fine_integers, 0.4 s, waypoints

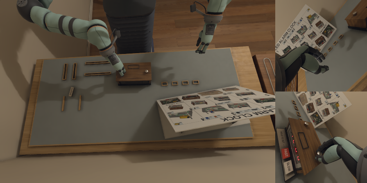R 544 -51 100, 1 0 -100, 88 48 1, 7, tips 12 29 104, 20 48 105, 5 49 105. L 466 322 136, 0 0 -100, -100 9 0, 21, tips 13 -22 105, 20 -56 106, 5 -56 105. Base. Camera 813 46 682, -27 -3 -96, 5 100 -5
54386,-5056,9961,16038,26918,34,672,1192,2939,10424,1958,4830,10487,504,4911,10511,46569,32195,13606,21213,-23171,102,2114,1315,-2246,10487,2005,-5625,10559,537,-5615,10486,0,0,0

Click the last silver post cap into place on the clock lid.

54440,-5273,10319,16052,26938,2,0,1188,3927,10131,1842,4275,10312,508,4594,10419,46610,32201,13575,21217,-23187,94,2127,1305,-2248,10490,2008,-5619,10560,575,-5564,10478,13,1,0
